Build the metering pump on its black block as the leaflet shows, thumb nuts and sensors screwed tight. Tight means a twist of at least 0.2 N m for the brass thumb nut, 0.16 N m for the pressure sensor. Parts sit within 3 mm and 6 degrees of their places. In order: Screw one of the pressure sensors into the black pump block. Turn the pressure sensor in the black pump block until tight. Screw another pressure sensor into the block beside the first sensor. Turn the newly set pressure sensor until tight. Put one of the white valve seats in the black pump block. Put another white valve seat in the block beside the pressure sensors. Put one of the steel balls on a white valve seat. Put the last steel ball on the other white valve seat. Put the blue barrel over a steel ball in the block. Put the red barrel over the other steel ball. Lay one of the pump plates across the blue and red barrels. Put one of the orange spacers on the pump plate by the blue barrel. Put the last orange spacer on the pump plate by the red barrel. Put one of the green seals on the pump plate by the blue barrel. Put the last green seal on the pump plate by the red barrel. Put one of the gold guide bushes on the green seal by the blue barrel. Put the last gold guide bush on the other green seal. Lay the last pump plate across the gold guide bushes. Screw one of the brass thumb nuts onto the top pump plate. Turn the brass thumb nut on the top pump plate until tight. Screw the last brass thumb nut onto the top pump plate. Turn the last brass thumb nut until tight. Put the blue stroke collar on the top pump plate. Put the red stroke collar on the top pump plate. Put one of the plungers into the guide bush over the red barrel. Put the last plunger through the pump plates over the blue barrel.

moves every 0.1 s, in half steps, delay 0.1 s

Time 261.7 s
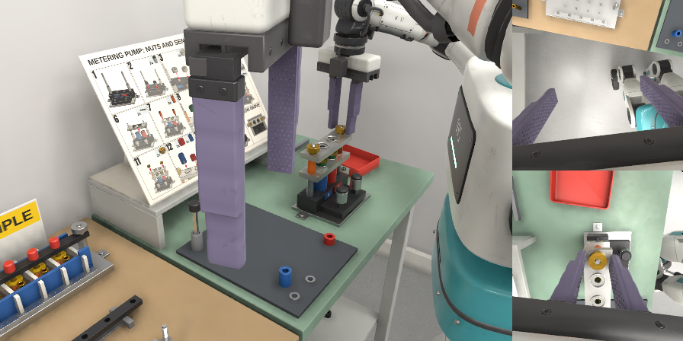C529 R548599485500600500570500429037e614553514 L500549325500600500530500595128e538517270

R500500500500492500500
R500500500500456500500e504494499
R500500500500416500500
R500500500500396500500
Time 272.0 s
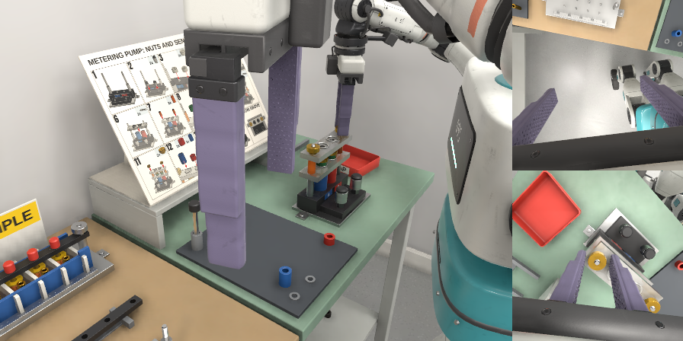C529 R548600484500600500513500401037e613555515 L500549325500600500530500595128e538517270

R500500500500480500500
hold
R500500500500500500463
hold
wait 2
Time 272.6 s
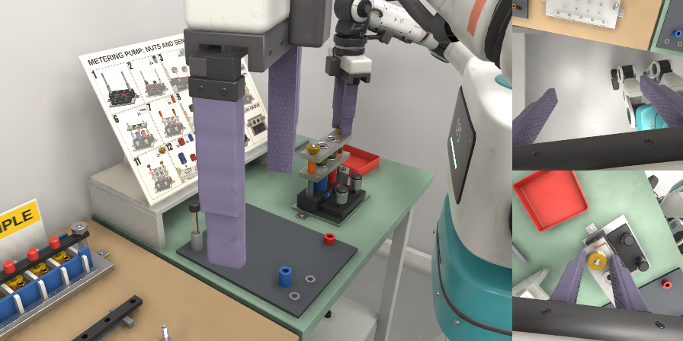C529 R548599484500600499522499403036e613555515 L500549325500600500530500595128e538517270

R500500500
hold
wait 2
R500500500500544500500
R500500500500586500500
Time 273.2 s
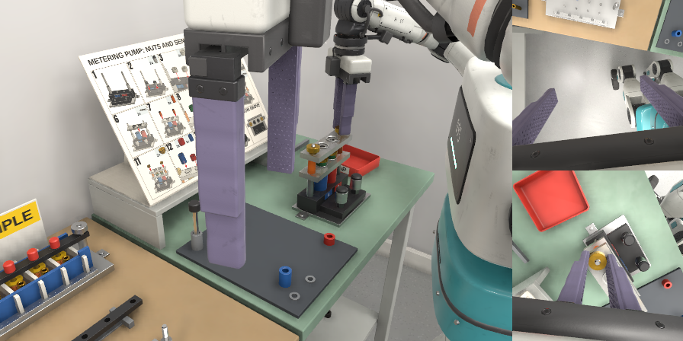C529 R548599485500600500518500402026e613555515 L500549325500600500530500595128e538517270

R500500500500598500500
R500500500500598500500
R500500500500598500500
R500500500500600500500e504494499
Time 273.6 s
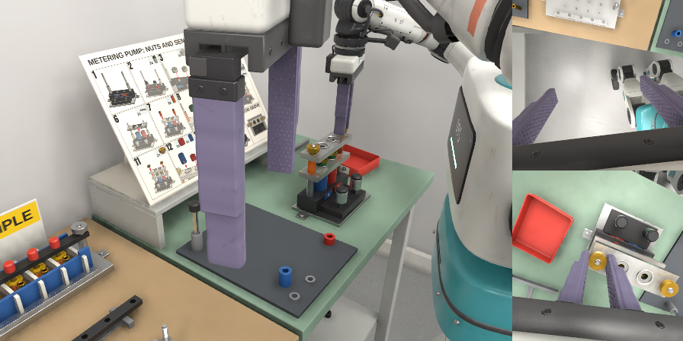C529 R548600485500600500446500416026e613555515 L500549325500600500530500595128e538517270

R500500500500600500500
R500500500500600500500
R500500500500600500500
R500500500500598500500
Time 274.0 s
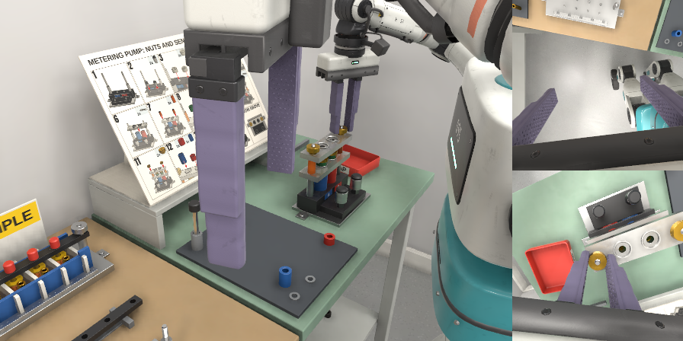C529 R548600484500600500403500478026e614555515 L500549325500600500530500595128e538517270

R500500500500598500500
R500500500500600500500
R500500500500600500500e502494500
R500500500500600500500
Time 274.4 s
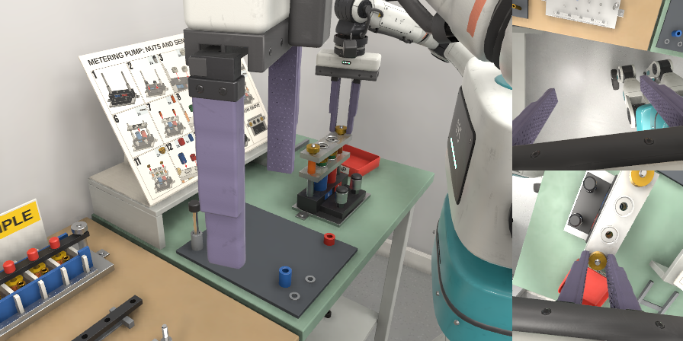C529 R548600485500600500414500551026e613554515 L500549325500600500530500595128e538517270

R500500500498600500500
R502500500498600500500
R502500500500600500500
R502500500500598498500
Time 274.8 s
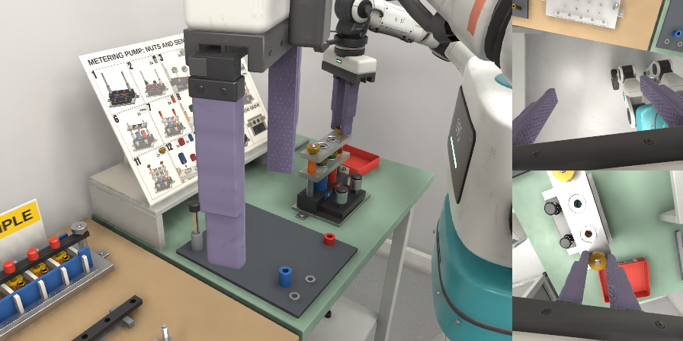C529 R548600485499600500465500594026e614554515 L500549325500600500530500595128e538517270

R500500500500598498500e500494500
R500500500500600500500
R500500500500602500500
R500500500500602500500
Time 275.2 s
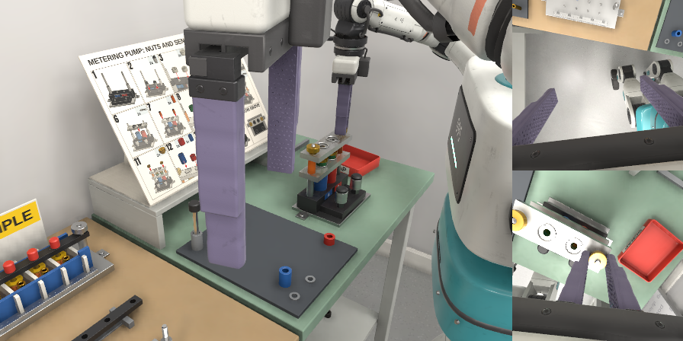C529 R548600485500600500547500588026e614554515 L500549325500600500530500595128e538517270

R500500500500602500500
R500500500500596500500
R500500500500560500500
hold
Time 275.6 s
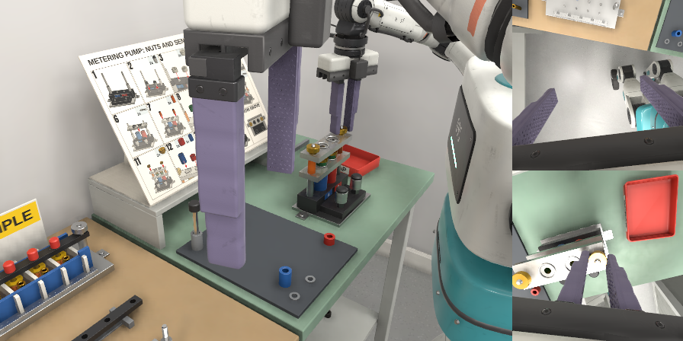C529 R548600484500600500593500537026e614554515 L500549325500600500530500595128e538517270

hold
hold
R500500500500502500514
hold
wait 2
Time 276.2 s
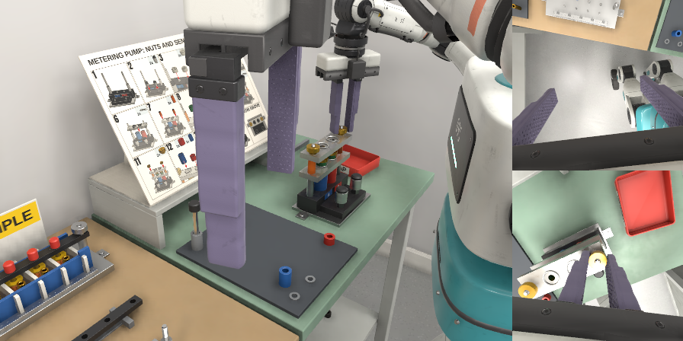C529 R548600484500600500594500534027e614554515 L500549325500600500530500595128e538517270

hold
hold
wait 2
R500482500
R499468496e491482498
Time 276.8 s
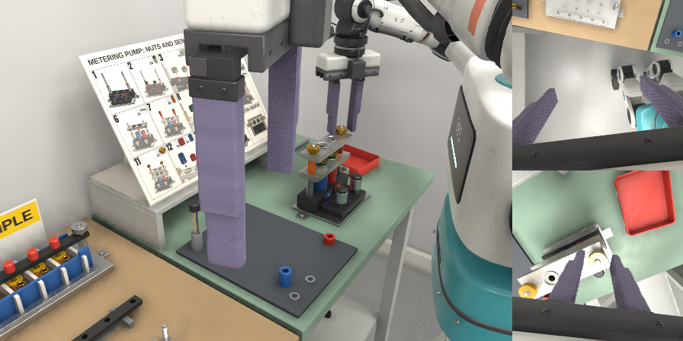C529 R548599484500600500594500533040e613554515 L500549325500600500530500595128e538517270

R492466477500492500500
R481472453500482500500
R473484432500472500500
R468494417500466500500
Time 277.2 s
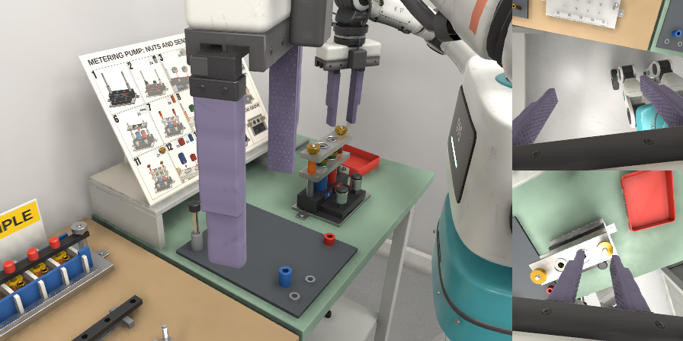C529 R545592477500600500591500542040e605548514 L500549325500600500530500595128e538517270

R466502409500466500500
R464506409500466500500e422468476
R465510411498464500500e423470470
R465512411498464500500
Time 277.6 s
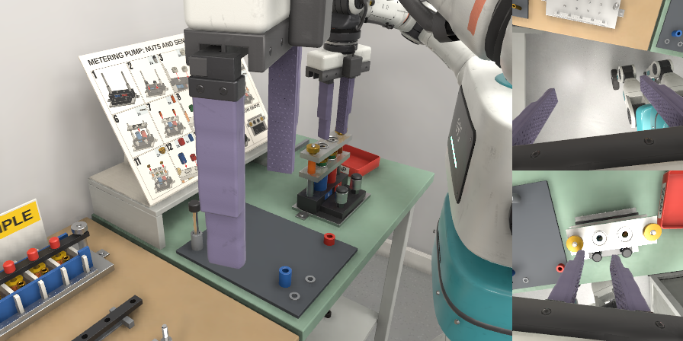C529 R537593458500600501576499565040e586541509 L500549325500600500530500595128e538517270

R464514409498466500500
R464518409498466500500
R464520409498466502500
R465522411498464502500
